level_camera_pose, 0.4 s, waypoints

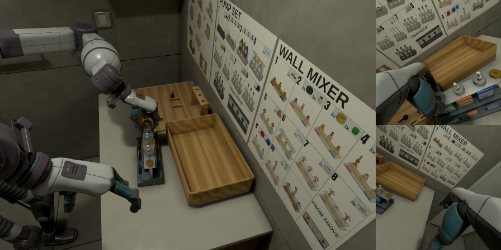R -184 501 264, 0 100 0, 99 0 12, 119, tips 21 -14 152, 30 130 154, 6 130 154. L -153 675 702, -2 100 -3, -96 -3 -27, 19, tips 22 -31 154, 23 -85 155, 9 -55 81. Camera 1711, 2 69 72, 100 -2 0
R454625316500600500599500512119t500500500i500500500m500500500 L462669425498600497404497473019t500500500i500500500m500500500

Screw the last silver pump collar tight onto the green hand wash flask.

R454625316501600500599499512119 L462669425499600499447499415010t500492499i501505499m500500511
